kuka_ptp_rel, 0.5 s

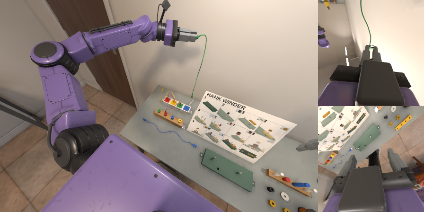R joints 154 77 52 120 65 133 -158, 380 -330 384, 0 0 -100, -48 -88 0, 94. L joints 129 62 57 93 16 -41 98, 614 181 509, 47 -88 -10, 86 44 24, 11. Torso joints 787. Base. Camera 111 38 712, 48 30 -82, 53 -85 0

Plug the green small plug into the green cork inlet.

L: GRIP(0.0)
